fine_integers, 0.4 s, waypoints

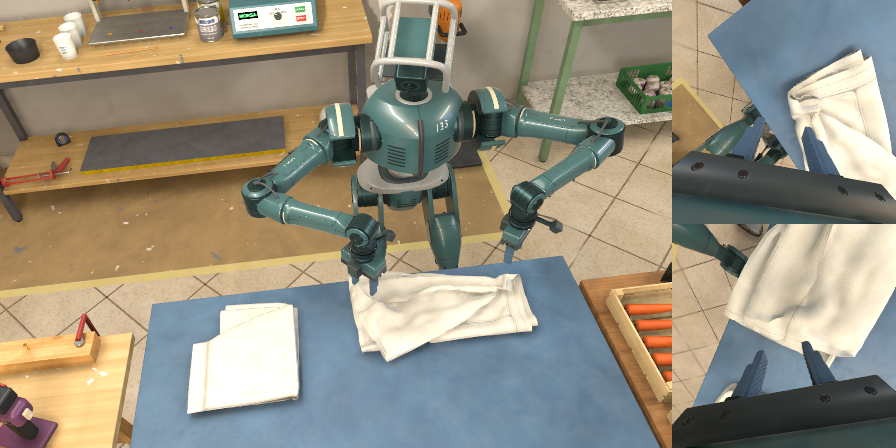R 450 -203 114, 1 0 -100, 72 69 0, 49. L 403 206 121, -3 1 -100, 74 -67 -3, 52. Base. Camera 1363 -295 1289, -70 2 -72, 10 99 -6
44951,-20279,11398,12273,28842,-9,4875,40295,20598,12123,-28547,-12615,426,5229,0,0,0

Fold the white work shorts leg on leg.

45204,-20245,10277,13768,28162,-13,4875,43467,20040,11847,-26692,-14385,1710,5628,19,1,0
